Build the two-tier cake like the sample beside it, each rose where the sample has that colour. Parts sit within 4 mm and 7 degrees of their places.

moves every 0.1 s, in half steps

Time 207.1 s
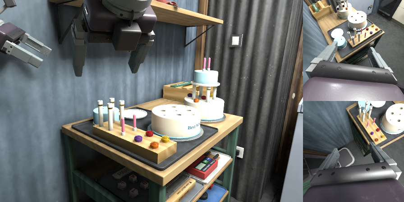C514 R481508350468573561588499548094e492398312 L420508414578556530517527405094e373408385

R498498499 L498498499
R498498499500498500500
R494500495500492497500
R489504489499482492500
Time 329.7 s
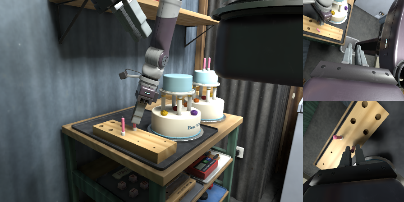C514 R487562425469595496487500599017e529442417 L498493369553580529576471442015e505393332

R503498500500500500496
hold
R501498498500500500496 L503498500
hold
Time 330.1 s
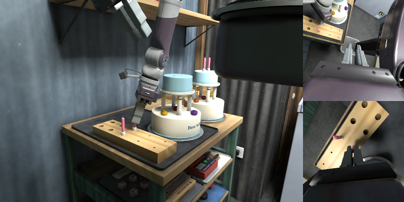C514 R487562425469595496487500599010e529442417 L498493369553580529576471442015e505393332

R503500500502500501497
hold
R503498500500500500500
R503488500
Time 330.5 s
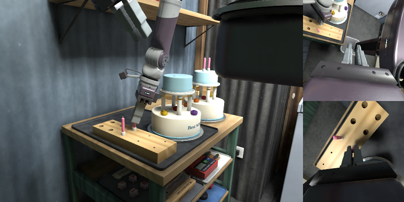C514 R487562425468595496487500599009e529443417 L498493369553580529576471442015e505393332

R503474500
R504460498
R504454498
R504470498
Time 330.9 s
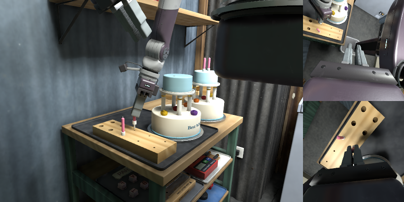C514 R487555425468595496487500599009e530436416 L498493369553579529576471442015e505393332

hold
hold
hold
R503482500
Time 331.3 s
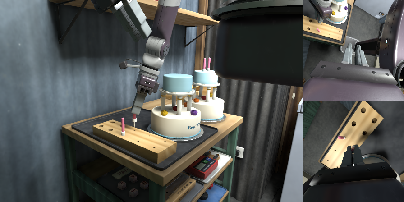C514 R487554425468595496487500599009e530435416 L498493369553580529576471442015e505393332

R503460500
R506430499
R510408500
R513394503
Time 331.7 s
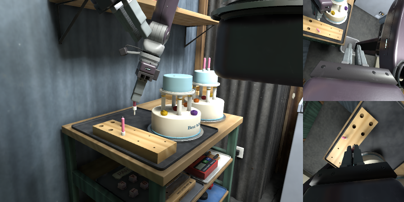C514 R487540425468595496487500599009e534423415 L498493369553579529576471442015e505393332

R519390505
R529392508500500497500
R539396512
R555408520
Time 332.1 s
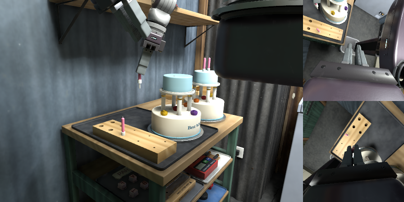C514 R492517427468595496487499599009e547405411 L498493369553579529576471442015e505394332

R570422527
R587450535
R599476539
R602492539
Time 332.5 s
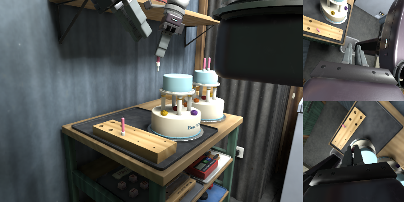C514 R509505434468595496487500599009e562395412 L498493369553579529576471442015e505394332

R597500538
R576504529500500500500
R552504518
R525502507
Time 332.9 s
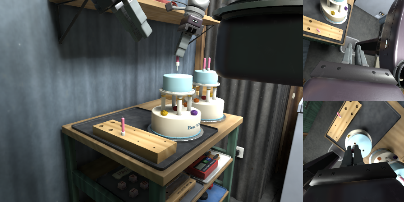C514 R526505441468595496487500599009e570393416 L498493370553580529576471442015e505394332

hold
hold
hold
hold
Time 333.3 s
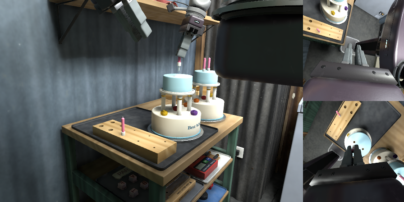C514 R526506441468595496487500599009e571393416 L498493369553580529576471442015e505394332

hold
R493502499
R481506498
R480508500
R486510499
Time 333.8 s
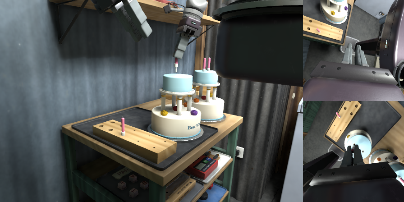C514 R524507441468595496487500599009e568394417 L498493369553580529576471442015e505394332

R496512499500500500500
R501514498
R501522498
R501528498
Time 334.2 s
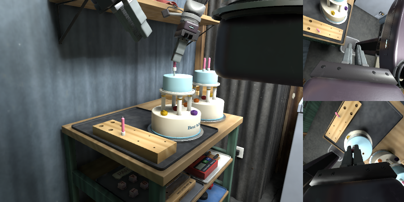C514 R522510441469595496487500599009e565396419 L498493369553580529576471442015e505393332

R501524498
R503516500
hold
hold
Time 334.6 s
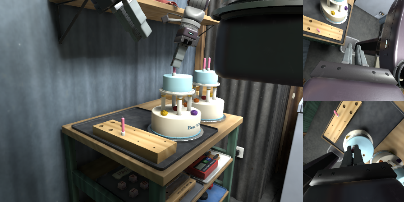C514 R522515441469595496487500599009e563399421 L498493369553580529576471442015e505394332

hold
R501498498500500500521
hold
hold
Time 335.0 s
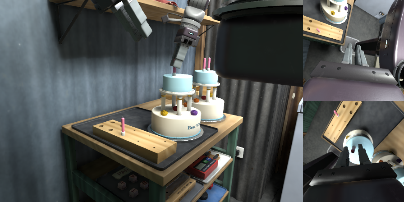C514 R522515441469595496487500599030e563399421 L498493369553580529576471442015e505394332

hold
R504492498
R504478498
R506462499
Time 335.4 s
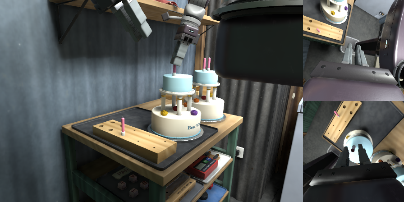C514 R522513441469595496487500599030e565397420 L498493369553580529576471442015e505394332

R508450499
R501444496
R487448490499500502500
R464468477500500503500
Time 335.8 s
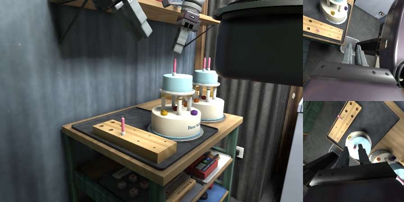C514 R521501440468595496487500599030e570392414 L498493369553580529576471442015e505394332

R438498462499500504500
R423526453499500504500
R418544449499500504500
R421554449498500506500
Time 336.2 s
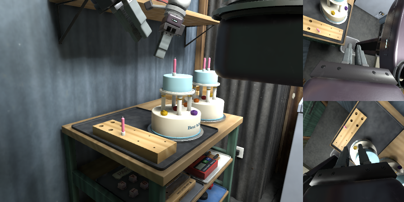C514 R504508430465594495487500599030e560396411 L498493369553580529576471442015e505394332

R423560450499500507500
R427564453
R432570457501500506500
R438578462499500507500
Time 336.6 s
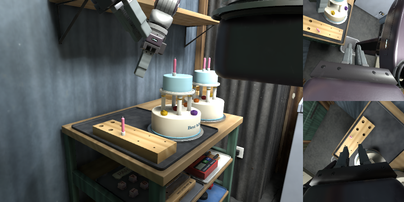C514 R489523420462593495487500599030e545407410 L498493369553580529576471442015e505393332

R446586468499500507500
R457592477499500507500
R471596485
R483584492501500506500
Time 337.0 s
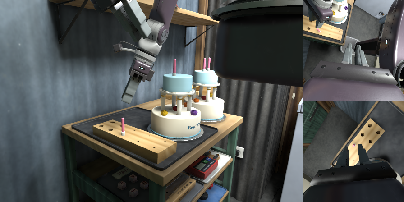C514 R480543415460591494487500599030e533425408 L498493369553580529576471442015e505393332

R495562496
R502534501
hold
hold
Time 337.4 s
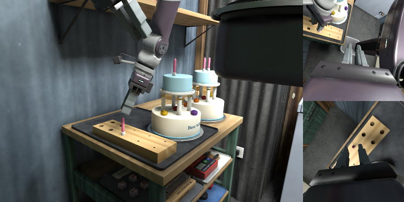C514 R479549415459591495487500599030e532434408 L498493369553580529576471442015e505393332

hold
hold
R503500500
hold
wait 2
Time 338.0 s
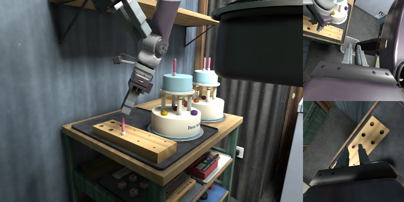C514 R479550415458591495487500599030e532434408 L498493369553580529576471442015e505393332

R500518497
R495540496
R497550498
R498548499500500500496
